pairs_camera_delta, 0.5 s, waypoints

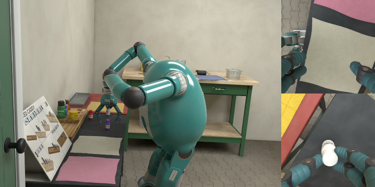R -233 90 2242, -5 97 22, 61 20 -77, 13, tips 0 -15 144, 12 18 146, -12 13 145. L -168 142 1625, -6 97 22, -98 -1 -22, 69, tips 0 44 145, 12 -42 146, -12 -42 146. Base. Camera 1461, 5 -97 -22

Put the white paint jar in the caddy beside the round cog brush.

R: position x=-77 y=-37 z=-13 rotation rx=-0.2 ry=+0.1 rz=-0.4 grip=-13 thumb thumb_x=+0 thumb_y=+10 thumb_z=-4 index index_x=+0 index_y=-11 index_z=-4 middle middle_x=+0 middle_y=-6 middle_z=-2 | L: position x=+0 y=+0 z=+0 grip=+1 thumb thumb_x=+0 thumb_y=+1 thumb_z=+1 index index_x=+0 index_y=+0 index_z=+0 middle middle_x=+0 middle_y=+0 middle_z=+0
